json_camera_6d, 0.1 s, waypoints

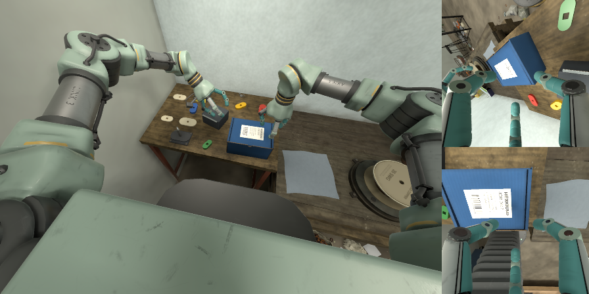R 216 -82 633, 0 53 85, 75 56 -36, 68, tips 0 -41 147, 36 21 146, -37 21 147. L -4 -166 672, 60 62 51, -75 21 63, 74, tips 0 45 147, 39 -23 147, -39 -22 146. Base. Camera 693, 0 -53 -85
{"right": {"position": [0.216, -0.082, 0.633], "rotation": [0.667, -0.630, 0.398, 0.745, 0.564, -0.356], "gripper": 0.068, "thumb": [0.000, -0.041, 0.147], "index": [0.036, 0.021, 0.146], "middle": [-0.037, 0.021, 0.147]}, "left": {"position": [-0.004, -0.166, 0.672], "rotation": [-0.285, 0.757, -0.588, -0.748, 0.208, 0.630], "gripper": 0.074, "thumb": [0.000, 0.045, 0.147], "index": [0.039, -0.023, 0.147], "middle": [-0.039, -0.022, 0.146]}, "base": [0.000, 0.000, 0.000]}

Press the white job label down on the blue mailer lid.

{"right": {"position": [0.168, -0.098, 0.658], "rotation": [0.670, -0.626, 0.398, 0.742, 0.569, -0.355], "gripper": 0.047, "thumb": [0.000, -0.029, 0.147], "index": [0.026, 0.015, 0.146], "middle": [-0.027, 0.015, 0.147]}, "left": {"position": [-0.005, -0.166, 0.672], "rotation": [-0.287, 0.759, -0.584, -0.743, 0.208, 0.636], "gripper": 0.074, "thumb": [0.000, 0.045, 0.147], "index": [0.039, -0.023, 0.147], "middle": [-0.039, -0.022, 0.146]}, "base": [0.000, 0.000, 0.001]}
